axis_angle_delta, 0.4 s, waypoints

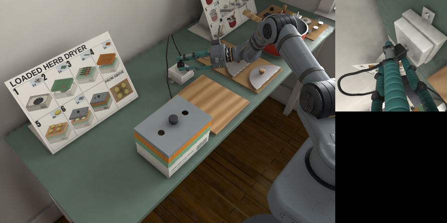R 765 -166 85, 78 56 -29, -7 -38 -92, 44. Base. Camera 104 610 888, 46 -48 -74, -72 -69 0

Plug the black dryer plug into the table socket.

position: 0.1 0.1 -1.5; rotation: -0.60 0.80 0.01 1.5; gripper: 3.0
base: 0.0 0.0 0.0
